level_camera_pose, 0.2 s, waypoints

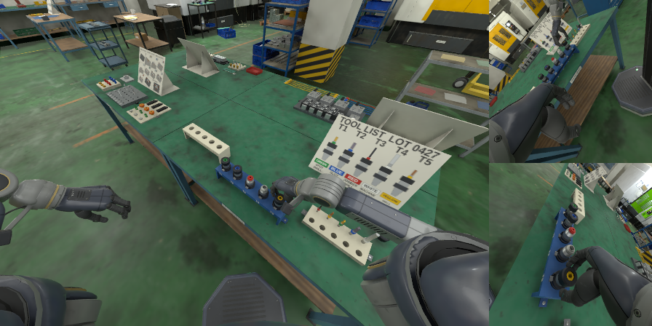R 139 570 299, 1 100 -1, -53 2 85, 46, tips 15 16 124, 24 77 126, 6 77 125, -10 41 61, -22 39 56. L -399 487 196, 0 100 0, -94 0 -34, 40, tips 15 -19 124, 24 -74 125, 7 -74 125, -10 -40 66, -21 -39 60. Base. Camera 712, 0 76 64, 100 0 0
R535642325501600499447502585046t500500500i500500500m500500500r500500500l500500500 L400622299500600500406500466040t500500500i500500500m500500500r500500500l500500500 B500500500

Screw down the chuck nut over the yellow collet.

R535642325500600500407500537046i500499500m500499500r500499505l501500504 Lr500500499 B500499500
